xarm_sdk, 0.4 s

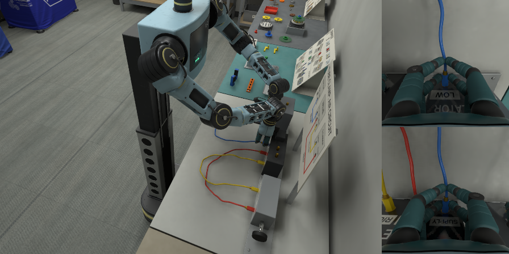R 433 54 57, -5 0 -100, -5 100 0, 0, tips 19 -5 132, 19 10 132, -19 13 131, -19 -12 130. L 430 203 58, -5 0 -100, 1 100 0, 0, tips 19 6 132, 19 -9 131, -19 -13 130, -19 12 131. Base. Camera 383 -789 949, -24 65 -72, 93 36 2
right.set_servo_cartesian([432.6, 53.8, 57.3, -179.8, -2.7, -177.2])
right.set_gripper_position(0)
right.move_thumb(19.0, -5.1, 131.6)
right.move_index(18.6, 9.5, 131.6)
right.move_middle(-18.6, 12.6, 130.8)
right.move_ring(-18.6, -12.1, 130.3)
left.set_servo_cartesian([430.2, 203.1, 58.4, -179.8, -2.8, 179.5])
left.set_gripper_position(0)
left.move_thumb(18.8, 6.5, 131.8)
left.move_index(18.6, -8.6, 131.4)
left.move_middle(-18.6, -12.7, 130.3)
left.move_ring(-18.6, 11.9, 130.9)
base.move(0.0, 0.0, 0.0)

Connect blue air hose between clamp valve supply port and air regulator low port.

right.set_servo_cartesian([431.6, 53.0, 56.5, -179.8, -2.6, -177.4])
right.move_thumb(18.7, 25.4, 109.6)
right.move_index(18.6, -31.8, 98.2)
right.move_middle(-18.6, -27.8, 100.0)
right.move_ring(-18.6, 26.8, 101.8)
left.set_servo_cartesian([427.0, 202.6, 59.6, -179.8, -2.8, 179.5])
left.move_thumb(18.3, -24.5, 110.4)
left.move_index(18.6, 33.0, 97.2)
left.move_middle(-18.6, 26.7, 101.5)
left.move_ring(-18.6, -28.8, 100.8)
base.move(-0.5, 0.0, 0.0)
